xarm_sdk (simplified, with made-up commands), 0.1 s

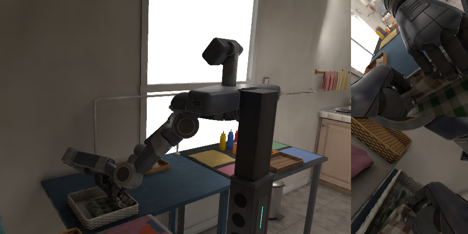R 338 355 72, 2 14 -99, 14 98 14, 0, tips 16 43 122, 21 59 125, 4 58 125, -13 53 122, -28 55 109. L 456 339 69, -2 -18 -98, 14 97 -18, 0, tips 16 -44 122, 21 -59 125, 4 -60 124, -12 -55 122, -28 -57 109. Base. Camera -634 997 706, 68 -70 -22, -71 -70 4
right.set_servo_cartesian([337.5, 354.7, 71.8, 172.0, 0.0, 171.6])
right.set_gripper_position(1)
right.move_thumb(15.8, 43.5, 122.5)
right.move_index(21.4, 59.4, 125.5)
right.move_middle(4.2, 57.8, 125.2)
right.move_ring(-12.8, 53.5, 122.0)
right.move_little(-28.0, 55.2, 109.1)
left.set_servo_cartesian([455.9, 339.3, 69.1, -169.7, 0.5, 172.0])
left.set_gripper_position(3)
left.move_thumb(16.3, -44.0, 121.5)
left.move_index(20.9, -59.1, 124.9)
left.move_middle(3.9, -59.7, 124.5)
left.move_ring(-12.4, -55.1, 121.9)
left.move_little(-28.0, -57.4, 109.4)
base.move(0.0, 0.0, 0.0)

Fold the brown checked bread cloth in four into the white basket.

right.set_servo_cartesian([339.8, 370.7, 65.8, 171.0, 0.2, 171.7])
right.set_gripper_position(0)
right.move_thumb(16.7, 55.1, 118.1)
right.move_index(20.6, 48.4, 121.4)
right.move_middle(4.4, 53.2, 123.3)
right.move_ring(-12.7, 52.7, 121.7)
right.move_little(-27.9, 55.1, 109.1)
left.set_servo_cartesian([458.6, 354.9, 62.0, -170.2, 0.3, 172.0])
left.set_gripper_position(0)
left.move_thumb(16.5, -53.2, 117.5)
left.move_index(20.3, -50.6, 121.7)
left.move_middle(4.0, -57.0, 123.5)
left.move_ring(-12.5, -55.0, 121.9)
base.move(0.1, 0.1, 0.0)
